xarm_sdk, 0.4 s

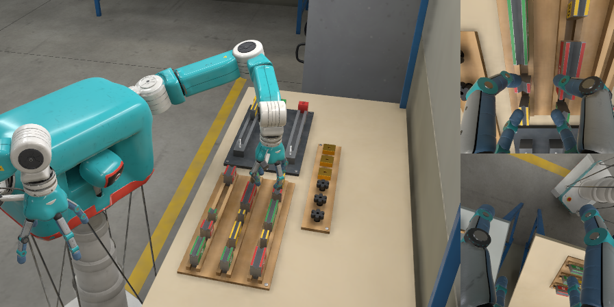R 375 -294 1145, 0 -1 -100, 0 100 -1, 126, tips 0 -73 123, 72 0 123, 0 72 123, -72 0 123. L 449 336 963, 0 0 -100, -33 -95 0, 58, tips 0 36 123, 35 0 123, 0 -36 123, -36 0 123. Base. Camera 1140 -657 1871, -53 63 -56, 77 64 0
right.set_servo_cartesian([375.2, -293.8, 1144.6, -179.7, 0.1, 180.0])
right.set_gripper_position(850)
right.move_thumb(0.0, -72.6, 123.2)
right.move_index(72.4, 0.0, 123.3)
right.move_middle(0.0, 72.4, 123.3)
right.move_ring(-72.4, 0.0, 123.3)
left.set_servo_cartesian([449.0, 335.7, 962.8, 179.9, 0.2, -19.0])
left.set_gripper_position(390)
left.move_thumb(0.0, 35.5, 122.7)
left.move_index(35.2, 0.0, 122.9)
left.move_middle(0.0, -35.7, 123.0)
left.move_ring(-35.8, 0.0, 122.9)
base.move(0.0, 0.0, 0.0)

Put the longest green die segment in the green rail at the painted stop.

right.set_servo_cartesian([375.2, -293.9, 1144.6, -179.7, 0.0, 180.0])
left.set_servo_cartesian([500.9, 278.7, 949.4, 179.9, -0.1, -19.0])
left.set_gripper_position(391)
left.move_thumb(0.0, 36.0, 122.5)
left.move_index(35.9, 0.0, 122.9)
left.move_middle(0.0, -36.2, 122.7)
left.move_ring(-36.7, 0.0, 122.9)
